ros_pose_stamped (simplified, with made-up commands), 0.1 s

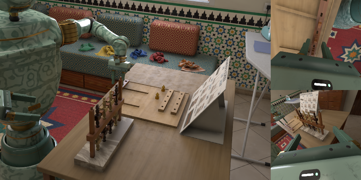R 462 -157 264, 36 88 -33, 93 -38 0, 110. L 225 439 79, 7 -15 -99, -91 -42 0, 40. Base. Camera 1219 -505 752, -60 66 -46, 72 69 6
right_pose: {position: {x: 0.4618, y: -0.1574, z: 0.2637}, orientation: {x: -0.677, y: -0.453, z: -0.480, w: 0.325}}
right_gripper: {position: 0.1100}
left_pose: {position: {x: 0.2248, y: 0.4388, z: 0.0789}, orientation: {x: 0.839, y: -0.538, z: 0.070, w: 0.045}}
left_gripper: {position: 0.0397}
base: {forward: 0.0000, left: 0.0000, turn_left: 0.000}

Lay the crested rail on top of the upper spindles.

right_pose: {position: {x: 0.4619, y: -0.1576, z: 0.2636}, orientation: {x: -0.677, y: -0.453, z: -0.481, w: 0.324}}
left_pose: {position: {x: 0.2244, y: 0.4384, z: 0.0658}, orientation: {x: 0.839, y: -0.537, z: 0.070, w: 0.046}}
base: {forward: -0.0001, left: 0.0000, turn_left: 0.000}
